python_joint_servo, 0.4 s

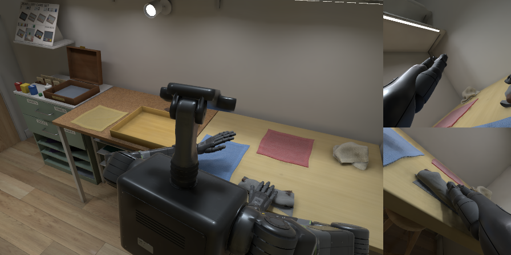R joints 67 35 -107 122 -16 -89 104, 455 -86 717, 47 0 -88, 88 2 47, 30, tips 55 104 74, 27 144 97, 4 154 102, -18 145 97, -40 123 85. L joints 45 47 -54 83 -1 39 58, 568 127 835, 44 -78 -44, -20 39 -90, 30, tips 56 -104 74, 27 -144 97, 4 -154 102, -17 -145 97, -40 -122 86. Torso joints 198. Base. Camera -337 -272 1602, 71 46 -54, 54 -84 -1
right.servo_j([1.170, 0.610, -1.867, 2.135, -0.273, -1.559, 1.812])
right.gripper.move(0.030)
right.move_thumb(0.055, 0.104, 0.074)
right.move_index(0.027, 0.144, 0.097)
right.move_middle(0.004, 0.154, 0.102)
right.move_ring(-0.018, 0.145, 0.097)
right.move_little(-0.040, 0.123, 0.085)
left.servo_j([0.791, 0.814, -0.936, 1.451, -0.014, 0.681, 1.008])
left.gripper.move(0.030)
left.move_thumb(0.056, -0.104, 0.074)
left.move_index(0.027, -0.144, 0.097)
left.move_middle(0.004, -0.154, 0.102)
left.move_ring(-0.017, -0.145, 0.097)
left.move_little(-0.040, -0.122, 0.086)
torso.move(0.198)
base.move(0.000, 0.000, 0.000)

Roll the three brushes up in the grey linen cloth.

right.servo_j([1.170, 0.609, -1.862, 2.112, -0.270, -1.537, 1.814])
right.gripper.move(0.029)
right.move_thumb(0.056, 0.104, 0.074)
right.move_ring(-0.018, 0.144, 0.097)
right.move_little(-0.040, 0.124, 0.084)
left.servo_j([0.792, 0.814, -0.936, 1.451, -0.014, 0.680, 1.008])
left.move_index(0.027, -0.144, 0.096)
